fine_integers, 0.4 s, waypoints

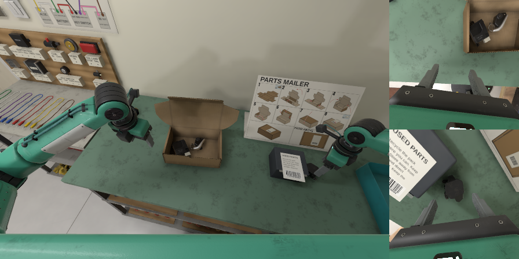R 438 -501 78, 0 0 -100, 72 -70 1, 78. L 470 185 201, 16 -6 -99, -32 -95 0, 67. Base. Head 0 50. Camera 131 -1 669, 64 0 -77, 0 -100 0
43783,-50108,7807,28881,12214,18,7753,46993,18536,20129,30603,-5018,2653,6668,0,0,0,12,8733

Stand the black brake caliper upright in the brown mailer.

43754,-50139,2178,28890,12215,-6,7753,47005,18530,20121,30594,-5016,2657,6668,-4,-18,-2,9,8727
